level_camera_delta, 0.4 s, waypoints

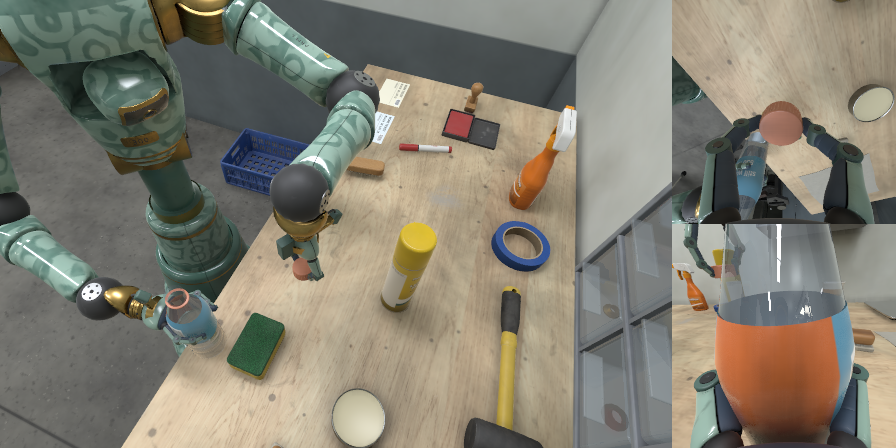R -179 556 215, 98 2 -19, -19 -1 -98, 34, tips 0 -22 95, 0 23 96. L -30 494 276, 0 100 -1, 62 -1 -79, 25, tips 0 16 95, 0 -20 96. Camera 662, 3 81 59, 100 -4 0

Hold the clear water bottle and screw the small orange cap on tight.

R499503501500500500484t500525491i500461478 L415445484501427501486t500469478i500543461
